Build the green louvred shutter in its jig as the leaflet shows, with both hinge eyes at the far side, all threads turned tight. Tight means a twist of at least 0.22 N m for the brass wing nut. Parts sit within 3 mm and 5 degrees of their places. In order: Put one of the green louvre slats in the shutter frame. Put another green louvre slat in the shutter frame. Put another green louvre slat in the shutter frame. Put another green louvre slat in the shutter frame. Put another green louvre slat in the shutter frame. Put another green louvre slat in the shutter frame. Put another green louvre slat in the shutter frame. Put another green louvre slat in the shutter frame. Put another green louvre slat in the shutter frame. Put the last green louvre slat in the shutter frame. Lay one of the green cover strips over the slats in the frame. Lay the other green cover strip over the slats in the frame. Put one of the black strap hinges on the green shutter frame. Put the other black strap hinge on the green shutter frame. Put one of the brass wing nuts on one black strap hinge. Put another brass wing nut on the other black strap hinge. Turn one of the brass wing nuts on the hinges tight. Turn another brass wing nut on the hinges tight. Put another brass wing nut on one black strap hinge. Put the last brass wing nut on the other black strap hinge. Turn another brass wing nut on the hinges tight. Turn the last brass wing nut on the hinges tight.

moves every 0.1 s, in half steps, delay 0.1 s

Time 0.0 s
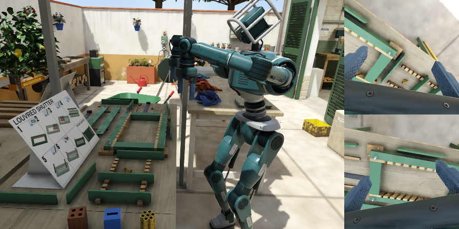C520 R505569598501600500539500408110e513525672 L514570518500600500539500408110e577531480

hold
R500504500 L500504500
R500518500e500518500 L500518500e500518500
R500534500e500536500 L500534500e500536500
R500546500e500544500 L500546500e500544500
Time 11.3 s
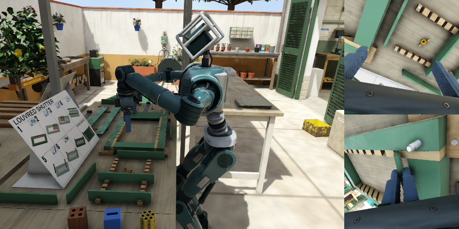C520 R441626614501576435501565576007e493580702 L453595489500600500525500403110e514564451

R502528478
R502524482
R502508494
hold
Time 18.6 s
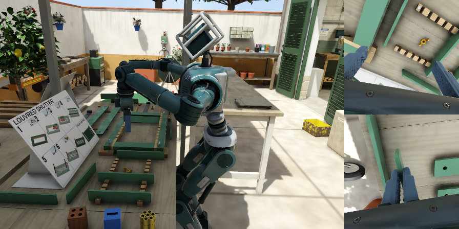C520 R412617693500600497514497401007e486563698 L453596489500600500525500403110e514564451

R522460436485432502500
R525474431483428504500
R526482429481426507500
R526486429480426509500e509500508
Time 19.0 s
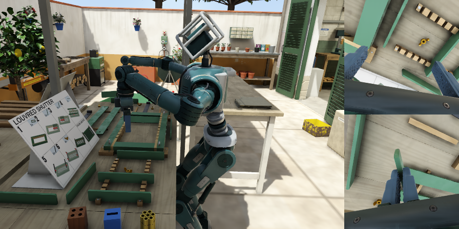C520 R417608678502599486562488423007e489561700 L453596489500600500525500403110e514565451

R525490431479426510500e506502506
R525492431480426513500e504508505
R526496429480428516500e504512505
R526496429480428520500e504510505
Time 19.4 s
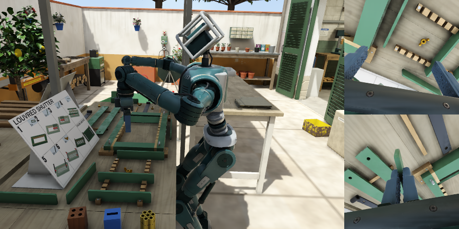C520 R423606663505596473595487471007e491562701 L453596489500600500525500403110e514564451

R525498431479428522500e501512503
R525500431479430522500e499516502
R525502428478430524500e502512501
R526504429477432528500e500512500
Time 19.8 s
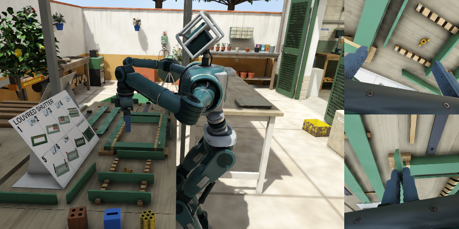C520 R428605647507592461597504526007e491564702 L453595489500600500525500403110e514564451

R525504431478432531500 Le500500500
R525506431477432533500
R525512431476434534500
R525518431476436537500
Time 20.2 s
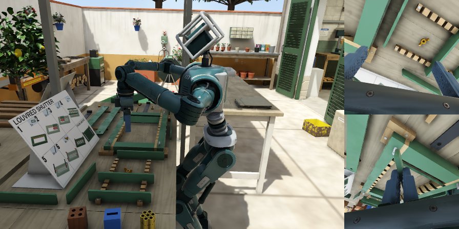C520 R434607632508586449567533567007e491567702 L453596489500600500525500403110e514564451

R525520431476438537500
R525530435476444537500
R519540444479452537500
R515540458485464528500
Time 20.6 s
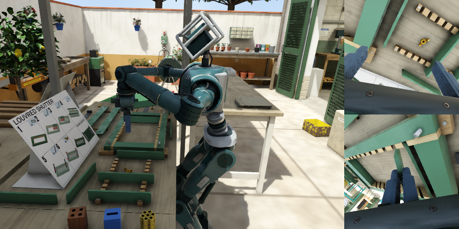C520 R439613617510579439520559579007e489574700 L453596489500600500525500403110e514564451

R511532471489476517500
R505518489496488507500
hold
R500500500500500500500
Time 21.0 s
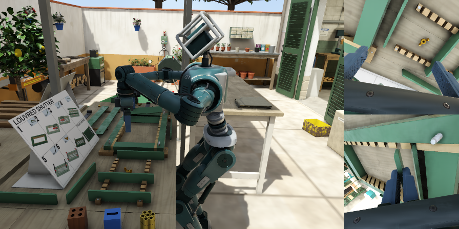C520 R441618612511576435500565576007e489580699 L453596489500600500525500403110e514564451

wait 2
R500502500
R498504499
R499510494
R500516488
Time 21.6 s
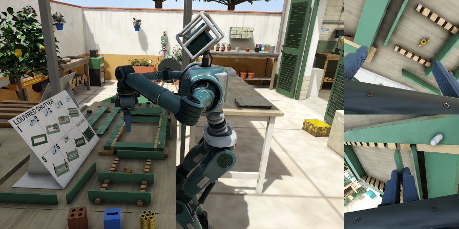C520 R440619611511576435500565576007e489580699 L453596489500600500525500403110e514564451

R498520485
R496520483499502502500
R495516485500504504500
R499512487501506506500
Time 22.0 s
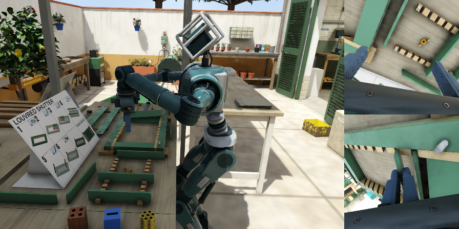C520 R440623608509576435501565576007e487582698 L453596489500600500525500403110e514564451

R499512490500506507500
R500514488499508509500
R502518485500506507500
R503522481500504504500
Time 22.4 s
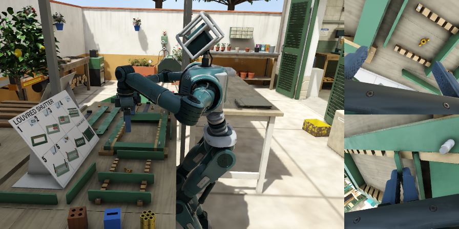C520 R440626605502576435501565576007e488583698 L453596489500600500525500403110e514564451

R503524481
R504520483e491500492
R501510491e495496497
hold
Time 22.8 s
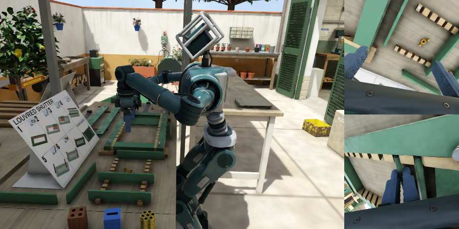C520 R440631602500576435501565576007e487584696 L453596489500600500525500403110e514564451

hold
R500500500500500500510
R500500500500500500509
hold
hold
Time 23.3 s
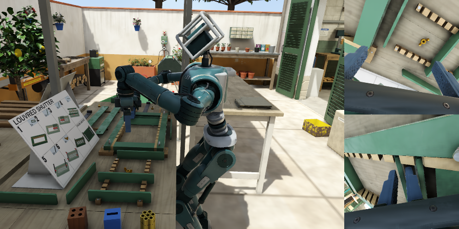C520 R440631601500576435501565576016e486584696 L453596489500600500525500403110e514564451

hold
R499498502
R500494504
R501488510
R501480517
R499470528501502498500
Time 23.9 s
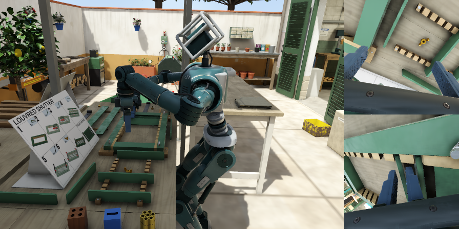C520 R440630603500576435501565576016e487584697 L453596489500600500525500403110e514564451

R498466541504512490500
R496466554508526479500
R493472567510540469500
R491482575513552461500
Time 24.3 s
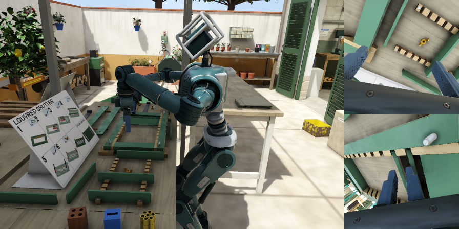C520 R440623612500578438514562577016e491580701 L453596489500600500525500403110e514564451

R488490578517558459510
R489494581517562459500e517474513
R489496581516564460500e519472515
R489498581517566461500
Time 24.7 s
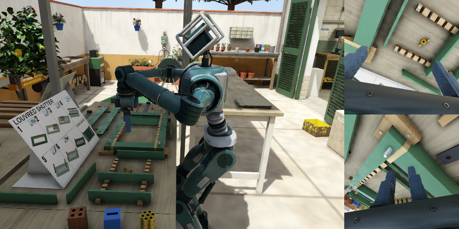C520 R438620626500584446556545569023e496575705 L453596489500600500525500403110e514564451

R489500581518566464500
R489498581519568467500
R490498579517570470500
R489498581518572471500
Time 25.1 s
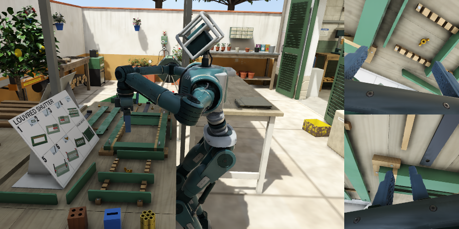C520 R436619646500591459595513528026e500571708 L453596489500600500525500403110e514564451

R491500582517570473500
R489500581517570477500
R491500582518572479500e508488503
R491500582517574480500e510486504
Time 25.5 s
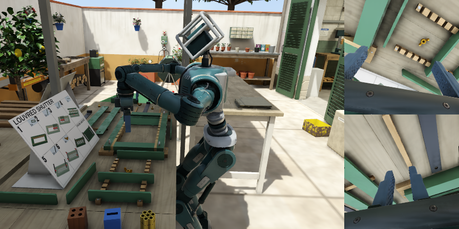C520 R434619665500596471596492474026e503569709 L453596489500600500525500403110e514564451

R489500581517574485500e503492502
R490500579517574487500e502494501
R489500581516576489500e500490500
R489500581517574492500
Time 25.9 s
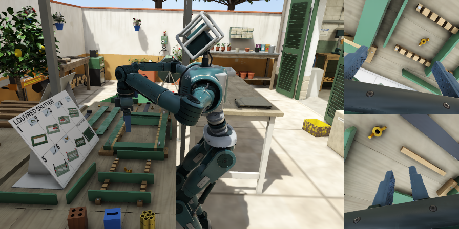C520 R432619683500599484565488425026e505567710 L453596489500600500525500403110e514564451

R489500576516570494500
R492500568515564495500
R495500553511550498500
R496498533507530500500
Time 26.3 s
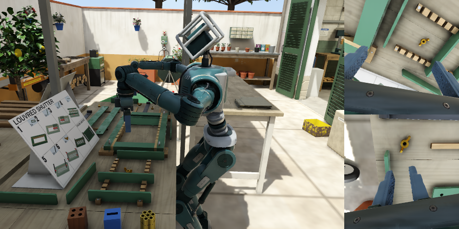C520 R430619699500600495516495401026e504566710 L453596489500600500525500403110e514564451

R498500515504514500500
R500500504
hold
R500500500500500500500
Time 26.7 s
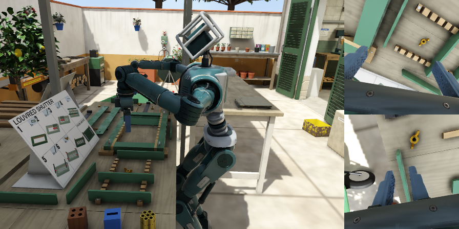C520 R429619704500600499502499400026e504566710 L453596489500600500525500403110e514564451

hold
R497504501500500500492
R494512501500502500500
R489524502
R486536503500504500500
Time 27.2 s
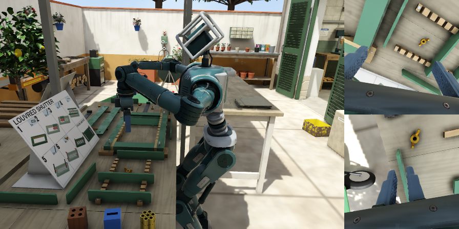C520 R428621704500600499501499400018e504567710 L453596489500600500525500403110e514564451

R489542502
R491538504500502500500
R494528501
R498518499
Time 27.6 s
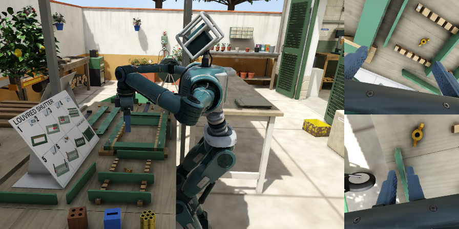C520 R426629705500600499499499400018e501569708 L453596489500600500525500403110e514564451

R500508500
hold
hold
R500500500500500500482
hold
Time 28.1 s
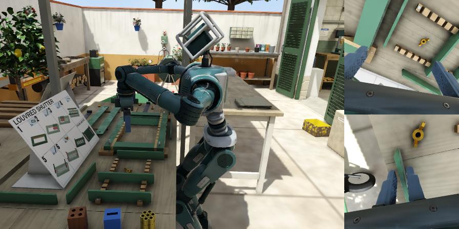C520 R426631705500600499499499400018e500570708 L453596489500600500525500403110e514564451

hold
hold
hold
hold
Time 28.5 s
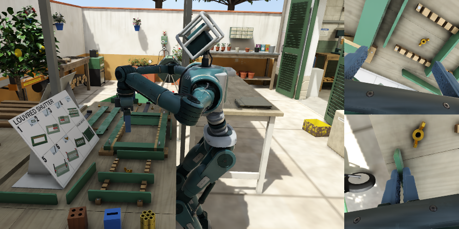C520 R426631705500600499499499400007e500570708 L453596489500600500525500403110e514564451

R500492500
R501480498
R502458494497500501500
R501440487491498499500e503476499
R505428465475492498500
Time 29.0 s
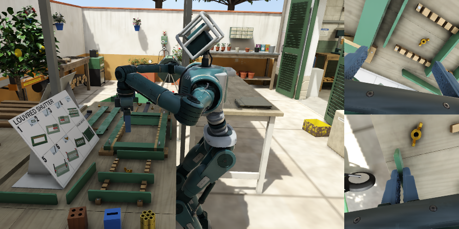C520 R426626704500600498499498400007e501569708 L453596489500600500525500403110e514564451

R509426442459488498500
R515440420444484498500
R517460406436480500500
R516482415440482502500
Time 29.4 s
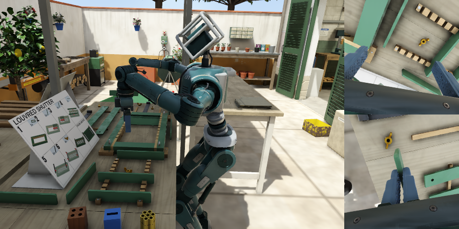C520 R427612695502597475506475403007e501566708 L453596489500600500525500403110e514564451

R512498429448486503500
R507506455465492504500
R504506479483496501500
R503504492493498500500
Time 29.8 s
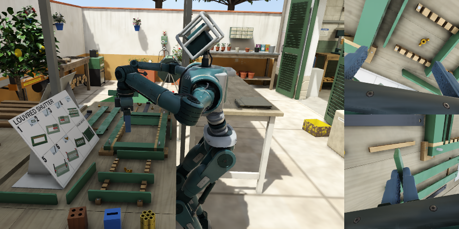C520 R431609677505578437518437424007e503570709 L453596489500600500525500403110e514564451

hold
hold
R500500500
hold
B499502499
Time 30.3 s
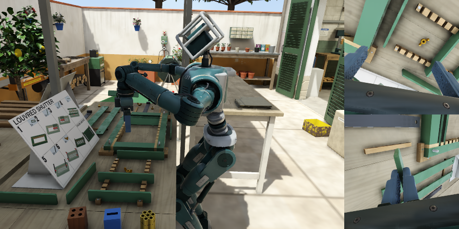C520 R431609676506576435519435426007e503571709 L453596489500600500525500403110e514564451

B498505498
B497508497
B496511496
B495515495
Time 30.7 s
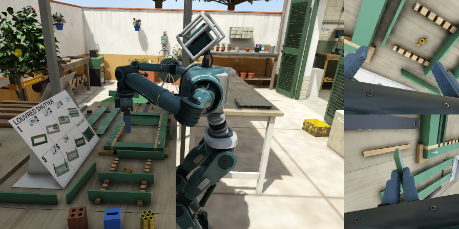C520 R432609674506576435518435426007e504571707 L453596487500600500525500403110e514564449

B495518493
B494521492
B492524491
B491526490
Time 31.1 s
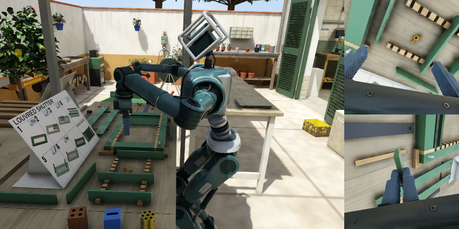C520 R437609668504576435517435426007e509571701 L453596481500600500523500403110e513564442

B491528489
B491531489
B490533488
B489534487
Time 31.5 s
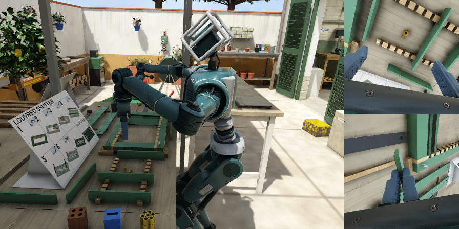C520 R443609659502576434514435425007e516571689 L454596471500600500519500402110e512564431

B488535486
B488537486
B488538486
B488538486
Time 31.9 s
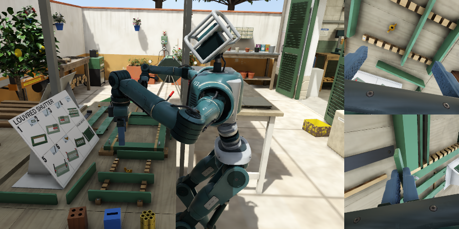C520 R452609647499576434511435425007e525571675 L454596459500600500515500401110e510564417

B488538486
B488539486
B488538486
B489537486
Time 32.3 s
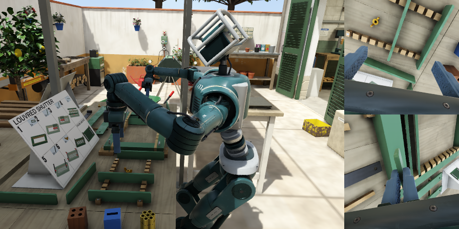C520 R459609634496576435508435424007e534571658 L453596446500600500511500401110e508564401

B489536486
B489536486
B489534487
B490532488
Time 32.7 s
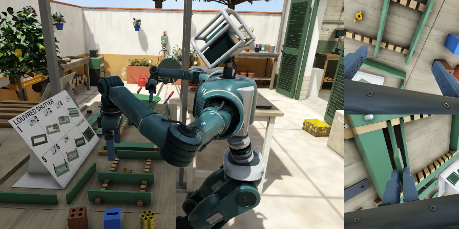C520 R466609622493576435504435424007e542571642 L452596434500600500506500400110e505564387

B491529489
B491527490
B492525491
B493523491
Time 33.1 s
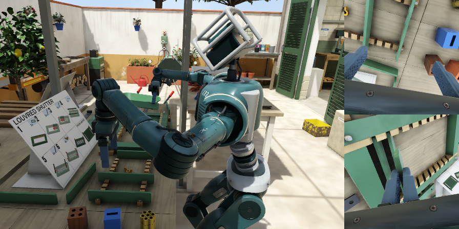C520 R471609613491576435502435424007e548571629 L451596426500600500503500400110e502564375

B494520492
B494517494
B495514495
B497510496
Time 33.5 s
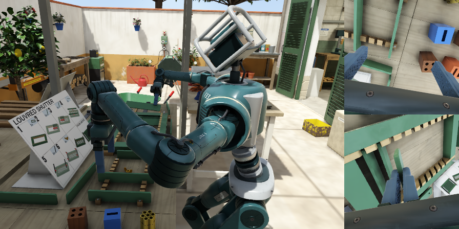C520 R474609605490576435500435424007e552571620 L450596418500600500501500400110e499564367

B498507497
hold
hold
hold
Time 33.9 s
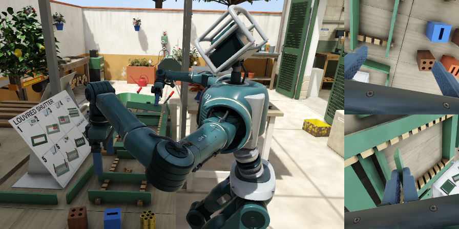C520 R475609603489576435500435424007e553571616 L450596416500600500500500400110e499564364

hold
hold
R501508498
R501518498
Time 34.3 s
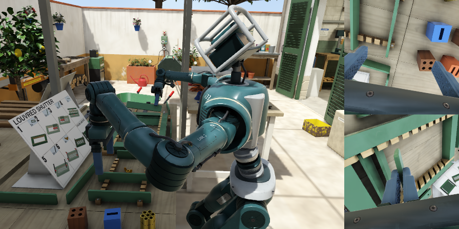C520 R475609603489576435500435424007e553571617 L450596416500600500500500400110e499564364

R501530498
R503540495502500501500
R502542489
R501536487
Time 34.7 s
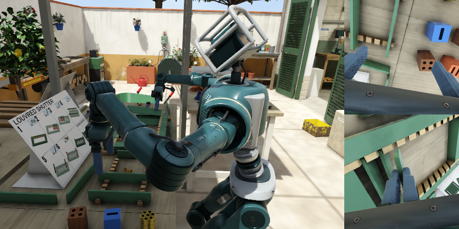C520 R476617602489576436500436424007e554573617 L449596416500600500500500400110e499564364

R501530484
R502524482
R504518483499498497500
R503516488500496496500
